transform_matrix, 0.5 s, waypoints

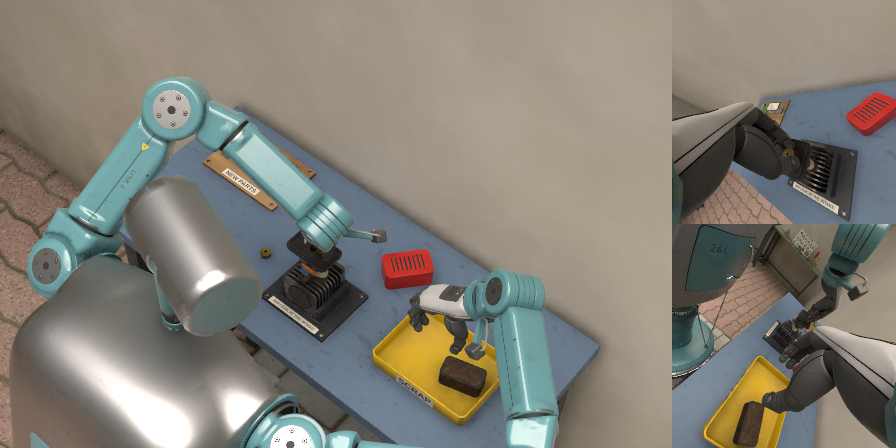R 439 -227 182, 0 0 -100, -1 100 0, 53, tips 15 13 125, 21 81 125, 4 80 126. L 460 32 167, 0 -1 -100, -63 -78 1, 12, tips 16 -31 124, 21 -57 126, 5 -59 125. Base. Camera -411 -739 1680, 48 41 -78, 66 -75 1
right matrix: -1.000 -0.006 0.000 0.439 -0.006 1.000 0.004 -0.227 0.000 0.004 -1.000 0.182; gripper: 0.053; thumb: 0.015 0.013 0.125; index: 0.021 0.081 0.125; middle: 0.004 0.080 0.126
left matrix: 0.780 -0.626 0.002 0.460 -0.625 -0.780 -0.012 0.032 0.009 0.009 -1.000 0.167; gripper: 0.012; thumb: 0.016 -0.031 0.124; index: 0.021 -0.057 0.126; middle: 0.005 -0.059 0.125
base: 0.000 0.000 0.000

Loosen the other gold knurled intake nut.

right matrix: -1.000 -0.006 0.000 0.438 -0.006 1.000 0.005 -0.228 0.000 0.005 -1.000 0.183; thumb: 0.015 0.012 0.125; middle: 0.004 0.081 0.126
left matrix: 0.994 0.106 -0.001 0.459 0.106 -0.994 0.002 0.035 0.000 -0.002 -1.000 0.168; gripper: 0.000; thumb: 0.016 -0.030 0.124; index: 0.021 -0.058 0.126; middle: 0.005 -0.060 0.125
